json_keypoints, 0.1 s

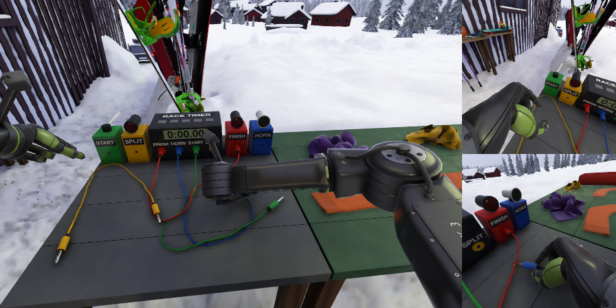R 606 -75 807, 61 22 -76, 33 -95 -2, 2, tips 16 35 123, 16 60 124, 6 45 63, -10 43 56, -22 42 51. L 587 307 948, 45 -47 -76, -72 -69 0, 18, tips 15 -23 124, 15 -70 125, 6 -44 74, -10 -40 66, -22 -39 59. Base. Camera 111 -9 1219, 84 -10 -54, -11 -99 0
{"right": {"points": [532.4, -101.5, 898.4, 602.2, -64.1, 807.6, 609.5, -85.2, 807.2], "thumb": [15.8, 35.1, 123.4], "index": [16.1, 59.8, 124.4], "middle": [6.3, 44.8, 62.8], "ring": [-10.1, 42.7, 55.7], "little": [-22.2, 41.8, 50.8]}, "left": {"points": [532.9, 363.7, 1039.0, 572.7, 293.7, 947.9, 600.6, 320.2, 947.9], "thumb": [15.1, -23.4, 124.1], "index": [15.1, -70.1, 125.4], "middle": [6.0, -43.7, 73.8], "ring": [-9.9, -40.4, 65.9], "little": [-21.6, -39.3, 59.4]}, "base": [0.0, 0.0, 0.000]}

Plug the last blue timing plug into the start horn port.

{"right": {"points": [541.2, -117.6, 925.4, 614.0, -87.0, 834.5, 619.0, -106.4, 834.2], "thumb": [16.9, 45.0, 120.3], "index": [17.4, 49.7, 121.3], "middle": [6.3, 44.9, 62.7], "ring": [-10.2, 43.0, 55.5], "little": [-21.8, 41.8, 50.7]}, "left": {"points": [533.0, 363.8, 1038.8, 572.7, 293.7, 947.8, 600.8, 320.3, 947.7], "thumb": [15.2, -23.6, 123.9], "index": [14.9, -69.6, 125.4], "middle": [5.7, -43.9, 73.8], "ring": [-9.9, -40.4, 66.1], "little": [-21.2, -38.8, 59.1]}, "base": [-0.1, 0.0, 0.000]}
